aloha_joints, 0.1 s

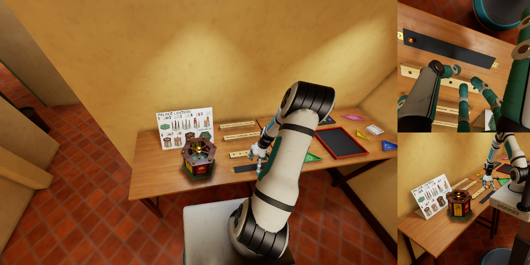R joints 33 44 111 0 25 -89, 463 -258 963, 0 0 -100, 56 83 0, 28, tips 0 -22 146, 113 -37 129, 13 18 147, -13 17 146, -112 -36 130. Torso joints 873. Base. Camera 19 175 1816, 64 -8 -76, -13 -99 0
[0.572, 0.772, 1.939, 0.001, 0.434, -1.545, 0.18, 0.000, -0.022, 0.146, 0.113, -0.037, 0.129, 0.013, 0.018, 0.147, -0.013, 0.017, 0.146, -0.112, -0.036, 0.130, 0.873, 0.000, 0.000, 0.000]

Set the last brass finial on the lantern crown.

[0.649, 0.873, 1.819, -0.010, 0.447, -1.611, 0.18, 0.000, -0.022, 0.146, 0.113, -0.037, 0.129, 0.013, 0.018, 0.147, -0.013, 0.017, 0.147, -0.112, -0.036, 0.130, 0.873, 0.000, 0.000, 0.000]
